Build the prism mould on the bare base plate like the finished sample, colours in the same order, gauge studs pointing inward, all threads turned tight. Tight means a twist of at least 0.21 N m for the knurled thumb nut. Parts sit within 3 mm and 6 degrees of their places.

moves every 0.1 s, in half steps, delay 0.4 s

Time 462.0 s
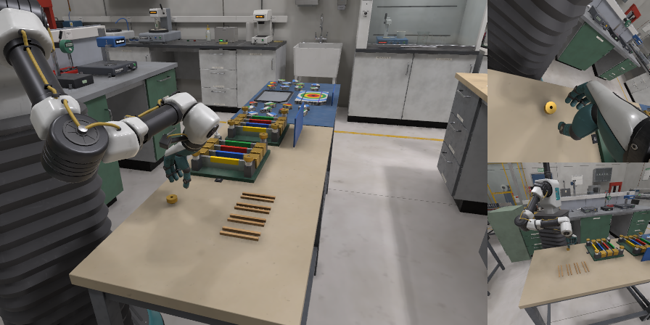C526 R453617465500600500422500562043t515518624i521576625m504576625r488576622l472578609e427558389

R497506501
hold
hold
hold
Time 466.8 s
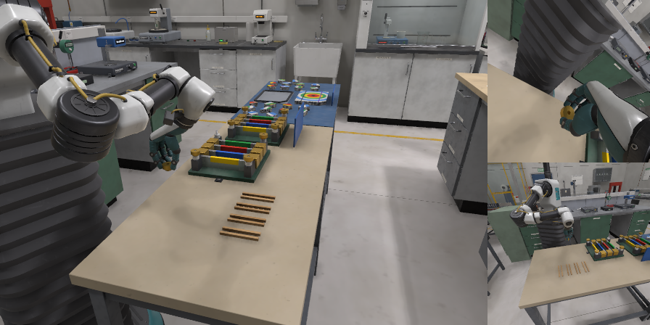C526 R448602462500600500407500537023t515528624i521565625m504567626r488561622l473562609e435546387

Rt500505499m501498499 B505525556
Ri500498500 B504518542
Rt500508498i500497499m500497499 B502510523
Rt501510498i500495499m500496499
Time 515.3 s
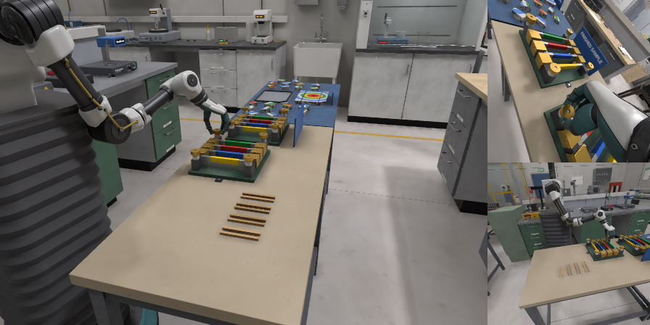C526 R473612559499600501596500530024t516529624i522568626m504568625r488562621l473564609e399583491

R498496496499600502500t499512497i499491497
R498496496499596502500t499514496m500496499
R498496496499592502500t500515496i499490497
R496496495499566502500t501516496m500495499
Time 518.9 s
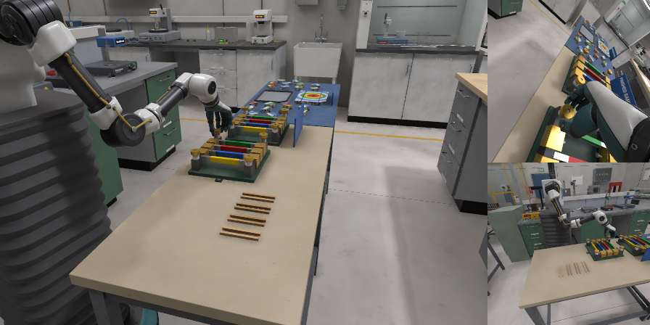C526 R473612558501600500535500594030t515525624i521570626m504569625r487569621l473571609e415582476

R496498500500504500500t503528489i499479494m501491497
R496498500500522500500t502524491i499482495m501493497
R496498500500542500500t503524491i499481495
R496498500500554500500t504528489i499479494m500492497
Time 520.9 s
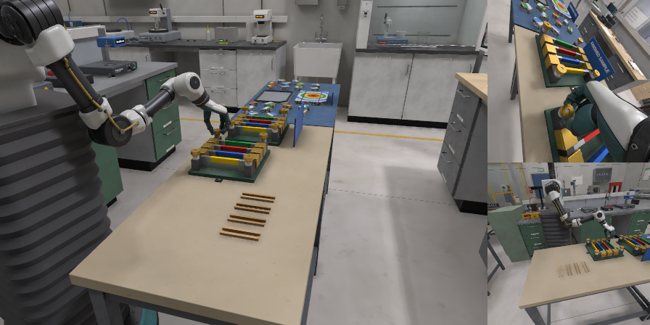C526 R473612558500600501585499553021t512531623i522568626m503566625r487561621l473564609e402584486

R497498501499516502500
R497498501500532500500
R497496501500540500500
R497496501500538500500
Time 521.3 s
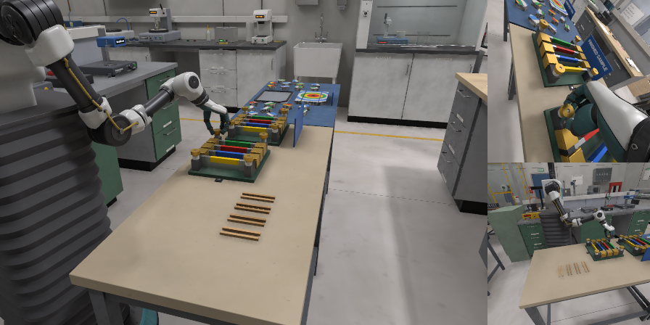C526 R473613558501600500586499551021t513531623i522568626m503566625r487561621l473564609e401584486

R497498501500524500500t512524491i498481494m501495498
hold
hold
R497496501500518500500
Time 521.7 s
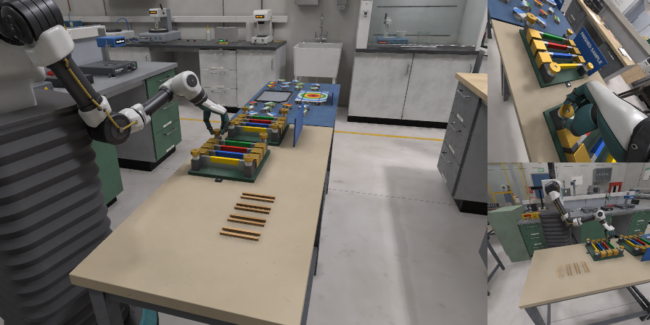C526 R473612558500600500593500536021t513531623i522568626m503566625r487561621l473564609e400583490

R497496501500534500500
R497498501498542499500t513525491
R497496501498538499500
R497496501500524500500
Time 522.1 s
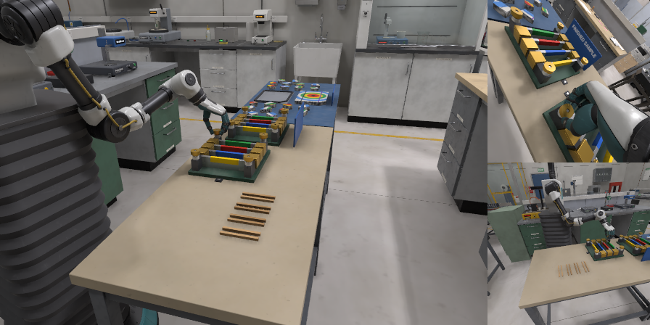C526 R473613558500600500597500526021t512531623i522568626m504566625r487561621l473564609e399583492

R497496501500512500500t516525490m500494498
hold
hold
R499498502500518500500
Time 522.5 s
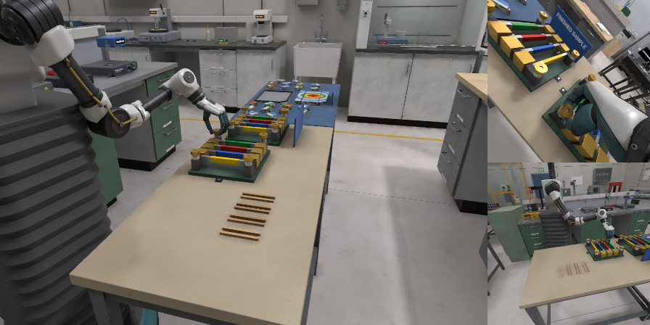C526 R473613558500600500600500502021t511531623i523568626m504566625r487561621l473564609e398581497

R499498502500532500500t517524490
R499496502500542500500
R499496502500540500500
R499496502500528500500
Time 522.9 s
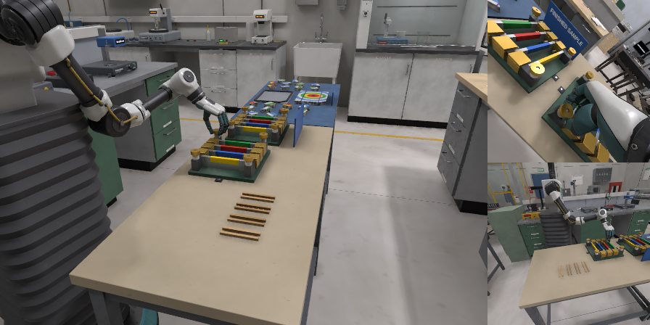C526 R473613558500600500600500498021t511531623i523568626m504566625r487561621l473564609e398581498

Ri496481494m500497499
hold
hold
R500496504500518500500
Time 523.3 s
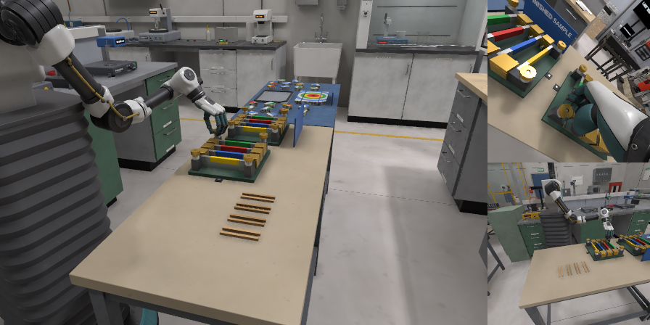C526 R473613558500600500597500475020t511531623i523568626m504565624r487561621l473564609e399578502

R502496508501532498500t515523491i500482494m500498499
R504496509501540498500
R504496509501538498500
R504496509500526500500
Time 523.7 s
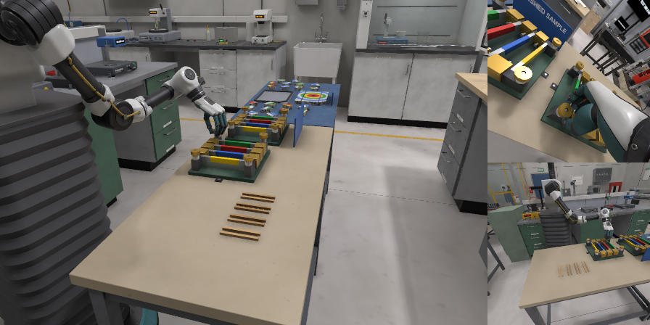C526 R472613557500600499596500470019t513531623i519568626m504562624r487561621l473564609e399577503

hold
hold
R503496507503502499500t512517494i500486496
Rt505506499i500495499
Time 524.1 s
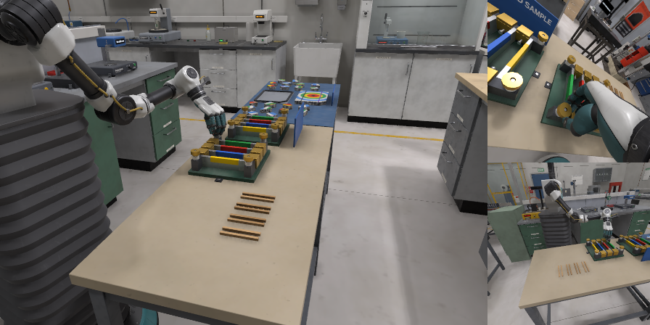C526 R472613557500600499586499449017t511532623i520567625m504561623r487561621l473564609e401574508

R504496509t500499500i500501500m500501500r500501500l500501500
R502496508500496500500t501497500i499503500m500504500r500504500l500504500
R500496507500464500500t503495500i500505500m500505500r500506500l500506500
R500496504500430500500t507492501i501506500m500508501r500509500l500508500
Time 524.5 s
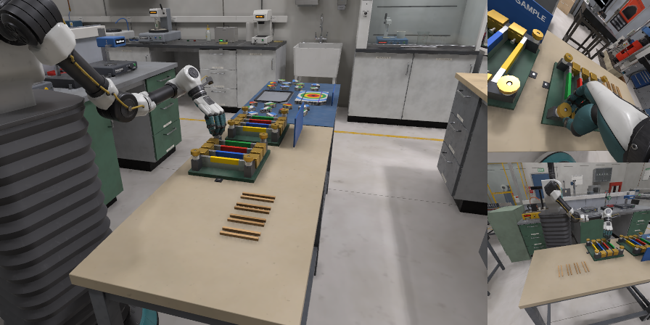C526 R472613557500600499584500445017t510532623i520567625m504561623r487561621l473564609e401573509

R498496499500408500500t507492502i501503500m500508502l500506500
R497496498501402498500t504495501i501499500m501507502l500504500
R496496495501400498500t502499501m500502501
R497498498500400500500i500498500m500499500
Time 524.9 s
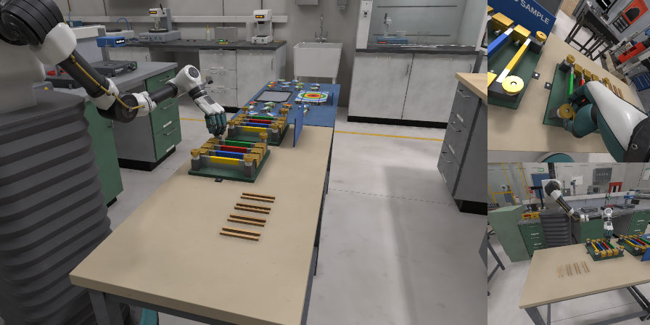C526 R473613559500600500588500453025t508528623i519571626m504565623r487565621l473567609e401574508

R498496499500400500500t500501500i500499500m500498500
R498496499500400500500
R498496496502400501500
R498496496502406501500
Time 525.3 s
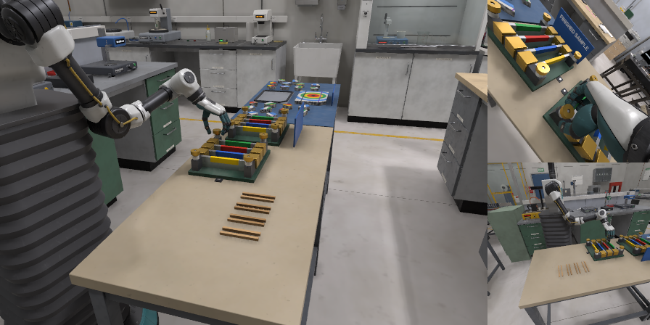C526 R473613558500600500598500517037t515521624i521573626m504574625r487572621l473573609e398582494

R497498498500438500500
hold
hold
hold
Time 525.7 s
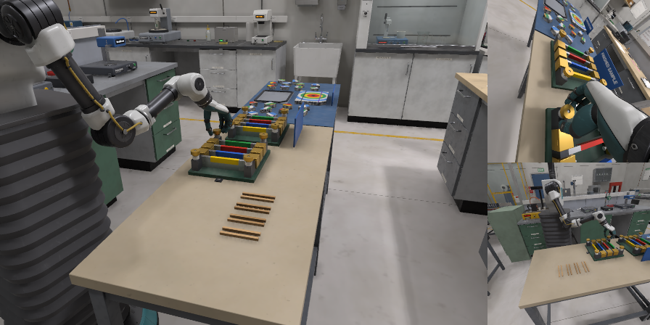C526 R473612558500600500564500576035t515522624i521572626m504572625r487572621l473574609e407584481

R498496499
Rt500510500i500494500m500490500r500495500l500494500
hold
Rt500504500i500498500m500500499r500495500l500495500
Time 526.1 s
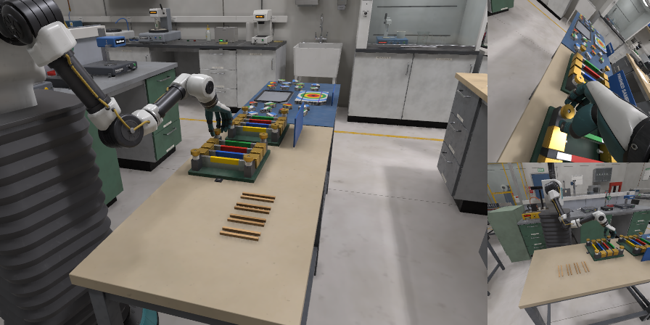C526 R472613558501600500541500591035t515522624i521572626m504572625r487572621l473574609e413582477

Rt501505498i500495498m500496498r500493500l500494500
Rt502520493i500487496m500492497
R497498498t503532487i499480494m501488496
Rt504534485i499478493m501487496
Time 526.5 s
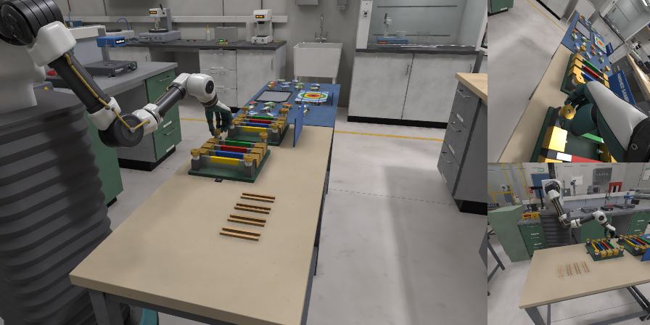C526 R473612558501600500542500591026t515528625i521569626m504568627r487568622l472569609e413582477

Rt503527490i499483495m501489497
R498496499500512500500t503524491
R498496499500532500500i498484495
R498498499500550500500t503523491m501490496
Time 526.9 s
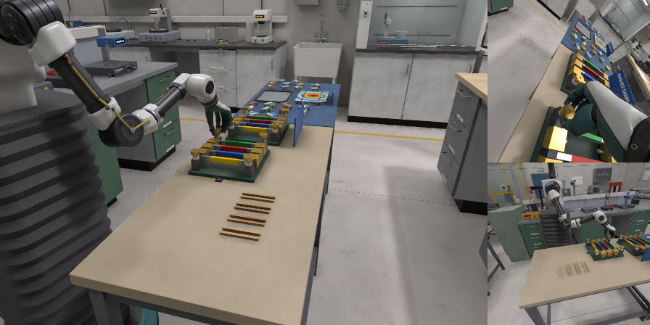C526 R473613558500600500542500591023t515530624i522568625m503568625r487561622l472563609e413582477

R498498499500556500500t504526490i498483495m501489496
R497496501500546500500t506529488i499481494
R498496499500524500500t509531486i499480493m500488495
Rt511531487i498481494
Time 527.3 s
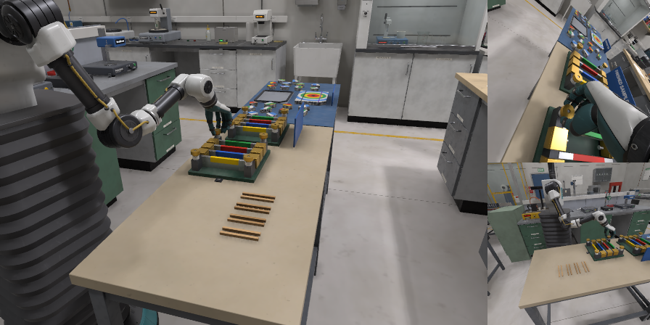C526 R473613558500600500550500587023t514530624i522568625m504567626r487561621l472563609e411583478

Rt512530487
R498496499t512529488
R498496499498504499500t512528489i498482494m501489496
R500496500498516499500t513527489
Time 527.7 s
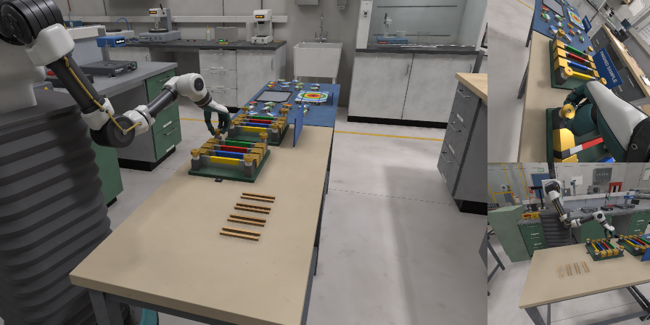C526 R472613558500600500573500568021t509531623i523567625m504568626r487561621l472563609e405584482

R500496500500532500500
R497496501500540500500t513527490i497483495
R497496501500538500500t514526490
R497496501498526499500
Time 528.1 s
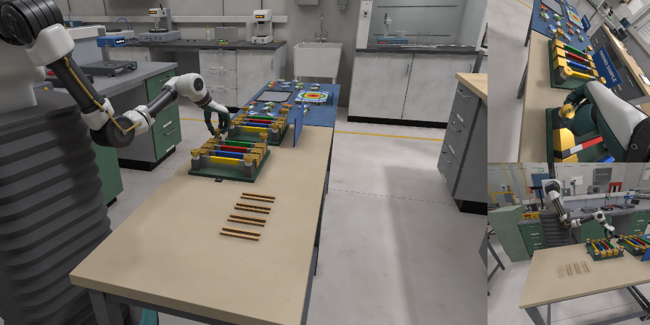C526 R473613558500600500574500567021t510531623i523567625m504567626r487561621l472563609e405584482

Rt517526490i497484495m499490496
Rt518525490
Rt519525491m500490497
Rt520525490i497484495m501492497
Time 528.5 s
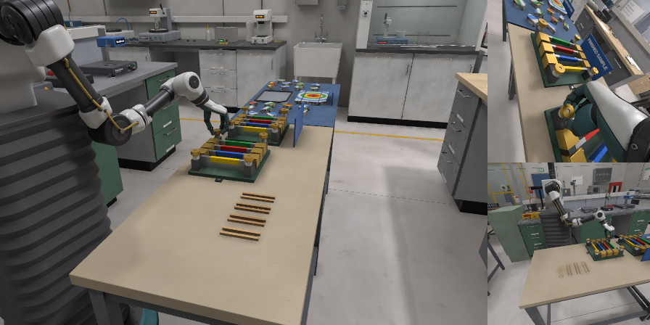C526 R473613558500600500588500547021t508531623i523567625m505567626r487561621l472563609e401584487

R497496501500510500500
R496496502500526500500t518524491m501493498
R496496502500538500500
R496496502500542500500
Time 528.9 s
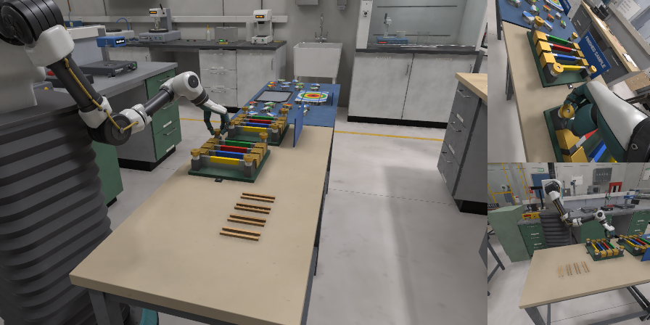C526 R473613558500600500589500546021t509531623i522568626m503566625r487561621l472563609e401584488

R495496504502534501500m500496498
Rm500499499
R495496511
R495496511500502500500t516521492m500500501
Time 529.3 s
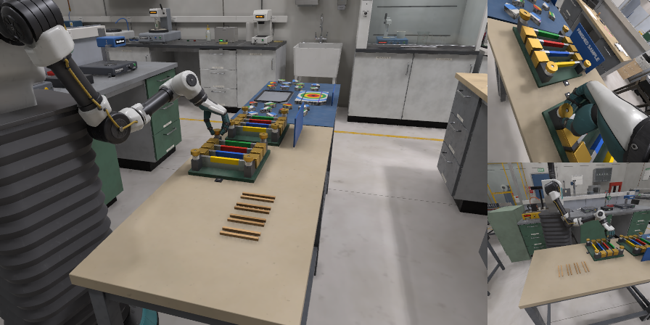C526 R473613557500600499595500530019t511531623i520568626m504562624r487561621l472563609e399583490

hold
hold
Rt512517494i500486496
R495496511502502501500t504506499i500495499
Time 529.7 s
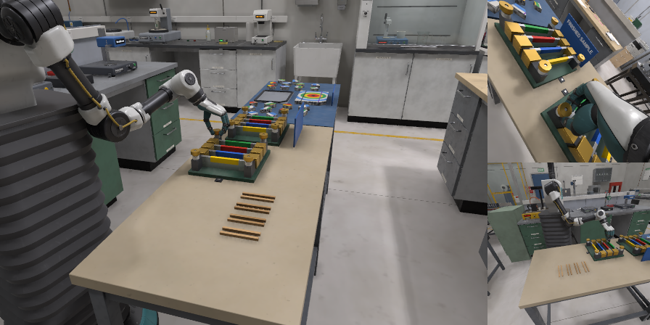C526 R473613557500600500598500519018t511532623i520569626m504562624r487561621l472563609e398583493

Rt500499500i500501500m500501500r500501500l500501500
Rt501497500i500503500m500503500r500504500l500504500
Rt503495500i500505500m500505500r500506500l500506500
R497496505t505482500i500516499m500518499r500517500l500517501
R499490502t505469500i500525499m501527499r500524501l497527499
R498482499t503476501i501517500m501523500r500520501l499522498
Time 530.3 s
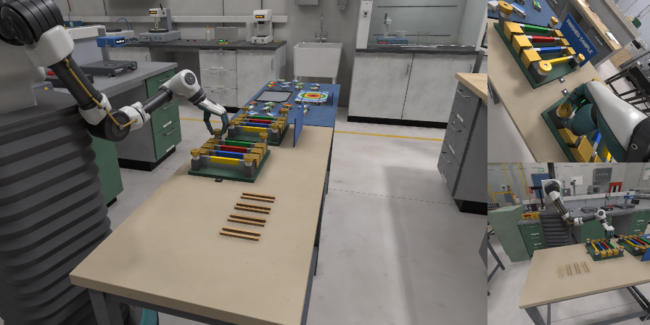C526 R473613557500600499598500518020t509531623i520570626m504563625r487561622l472563609e398582493

R496466495501498498500m500513500r500515499l502510498
R489450491501494498500t500498500m500503500r500508499l502504499
R476434482500484500500i500499500
R463424472500474500500
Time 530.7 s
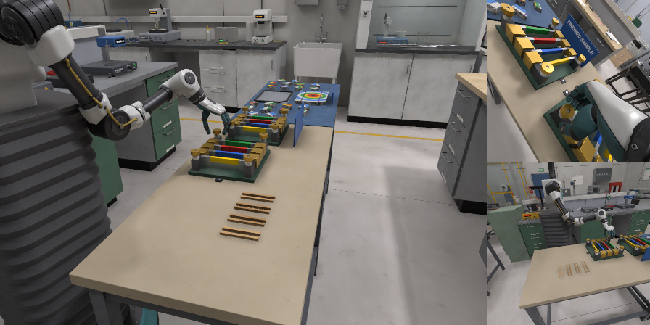C526 R473612559499600500598501518057t513512624i520587626m504581625r487579622l471583610e398582494

R447420456500462500500
R434422443500454500500
R425420435497448501500
R425422435497446501500
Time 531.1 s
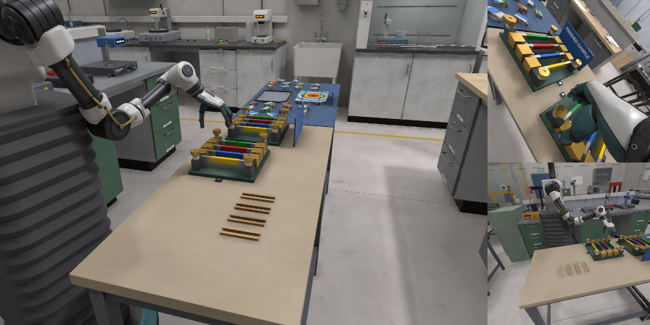C526 R471604557500600500597500523078t515500624i521594626m504594625r487594622l472594607e398582493

R431430441500450500500
R439440450500456500500
R456456465499468502500
R472470478499480502500
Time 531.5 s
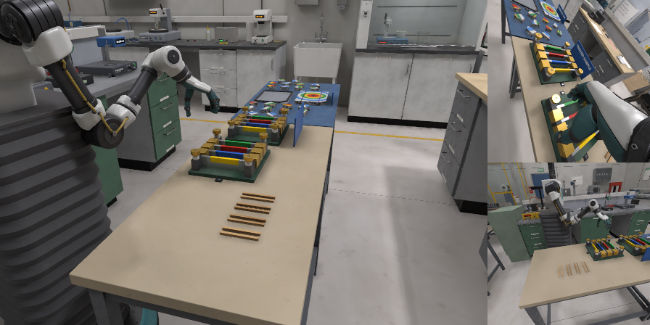C526 R459588546500600500586500551078t514501624i521593626m504593625r487594622l472595607e395586486

R485484491499490502500
hold
hold
hold
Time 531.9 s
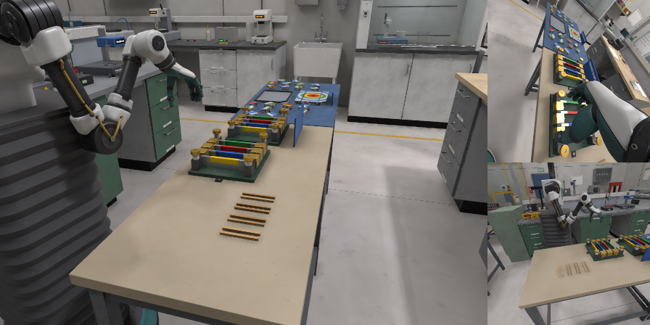C526 R447576536501600501567499574078t514501624i521593626m504593625r487594622l472595607e398587478

hold
hold
hold
R499498502
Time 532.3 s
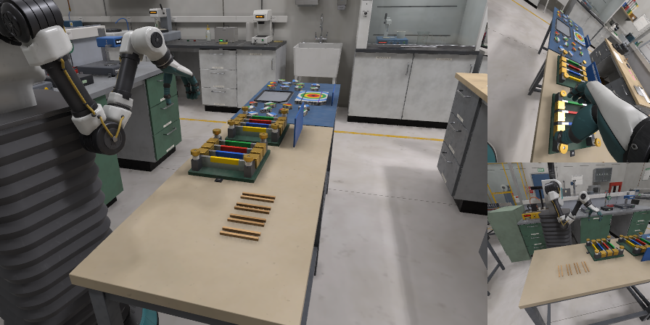C526 R445574535500600500563500577078t514501624i521593626m504593625r487594622l472595607e399587477

hold
R498498503
hold
hold
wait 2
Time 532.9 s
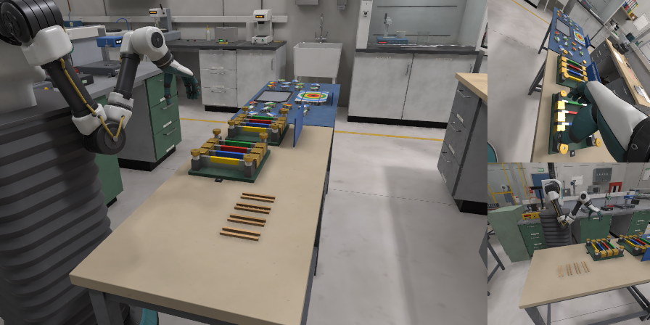C526 R446574535500600500563500577078t514501624i521593626m504593625r487594622l472595607e400587477

hold
hold
hold
R497498501
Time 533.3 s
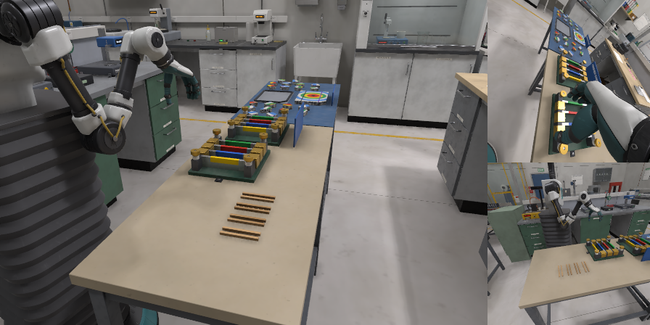C526 R446574535500600500563500577078t514501624i521593626m504593625r487594622l472595607e399587477

hold
hold
hold
hold
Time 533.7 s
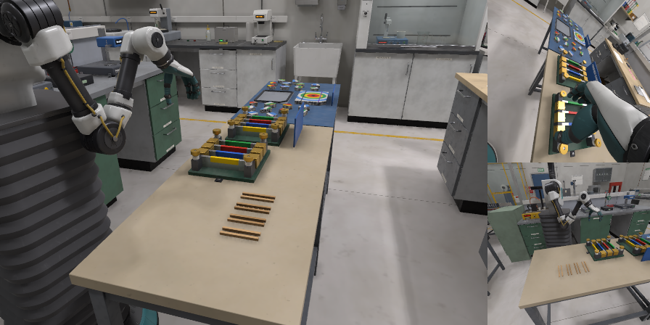C526 R446574535500600500563500577078t514501624i521593626m504593625r487594622l472595607e399587477

hold
hold
hold
hold
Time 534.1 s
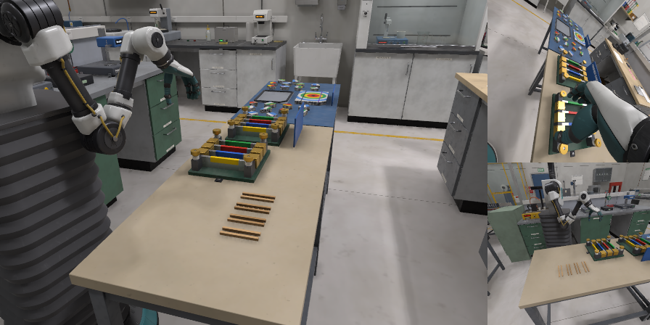C526 R446574535500600500563500577078t514501624i521593626m504593625r487594622l472595607e399587477

done
